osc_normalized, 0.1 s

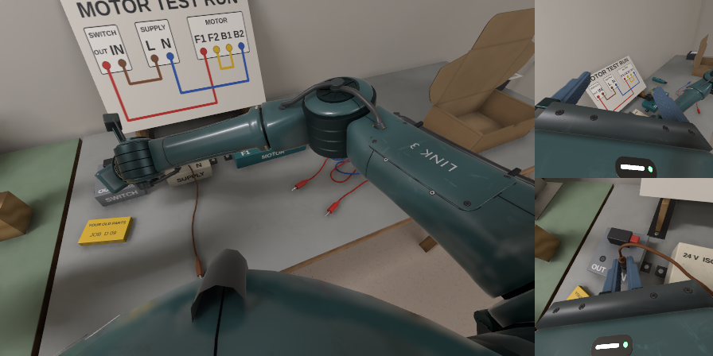R 506 255 66, 56 52 -64, 68 -73 1, 11. L 353 256 460, 87 -49 -7, -47 -77 -43, 110. Base. Head -9 49. Camera 106 -12 449, 65 -10 -75, -15 -99 0

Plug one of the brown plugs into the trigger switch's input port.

[0.000, 0.000, -0.037, -0.018, 0.007, 0.001, 1.00, 0.000, 0.000, 0.000, 0.000, 0.000, 0.000, -1.00, 0.000, 0.000, 0.000, 0.000, 0.000]
